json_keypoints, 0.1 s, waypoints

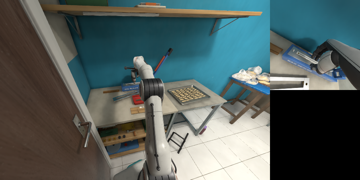R 822 -216 916, 1 1 -100, 97 -26 0, 23, tips 22 44 177, 33 89 178, 9 88 178, -14 57 93, -31 55 85. Camera 22 121 1423, 74 -32 -59, -40 -92 0
{"arm": {"points": [821.2, -216.4, 1036.2, 801.4, -210.0, 916.1, 842.7, -221.2, 916.3], "thumb": [21.6, 44.4, 176.6], "index": [33.1, 88.7, 177.5], "middle": [9.3, 88.4, 177.9], "ring": [-13.7, 57.0, 93.3], "little": [-30.6, 55.3, 84.9]}}

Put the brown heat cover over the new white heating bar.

{"arm": {"points": [821.6, -216.1, 1036.3, 801.1, -209.7, 916.2, 842.9, -220.7, 916.3], "thumb": [21.5, 44.5, 176.6], "index": [34.1, 88.7, 178.5], "middle": [9.3, 87.8, 177.9], "ring": [-13.7, 57.0, 92.6], "little": [-30.4, 55.3, 85.0]}}
